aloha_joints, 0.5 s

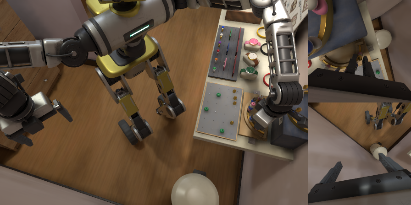R joints 36 115 -8 120 -56 104 -155, 252 -392 272, 0 0 -100, 0 100 0, 110. L joints 107 24 -123 68 -65 72 38, 556 184 70, 0 0 -100, 5 -100 0, 19. Torso joints 354. Base. Camera 627 -238 812, -43 20 -88, 56 82 -9
[1.862, 0.424, -2.154, 1.188, -1.135, 1.265, 0.670, 0.17, 0.621, 2.015, -0.135, 2.098, -0.979, 1.811, -2.713, 1.00, 0.354, 0.000, 0.000, 0.000]

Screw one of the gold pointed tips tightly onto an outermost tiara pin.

[1.862, 0.424, -2.154, 1.189, -1.134, 1.264, 0.763, 0.08, 0.621, 2.015, -0.135, 2.098, -0.979, 1.810, -2.713, 1.00, 0.354, 0.000, 0.000, 0.000]
